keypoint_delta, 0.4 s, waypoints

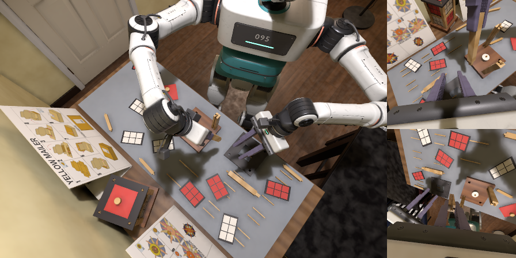R 34 633 210, 43 89 14, -75 26 61, 19. L 158 711 173, -47 86 -19, -35 1 94, 38. Base. Camera 894, -1 94 34, 100 1 0

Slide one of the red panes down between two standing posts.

R474500570463518510464514469 L453534446512518534550510464 B500500500
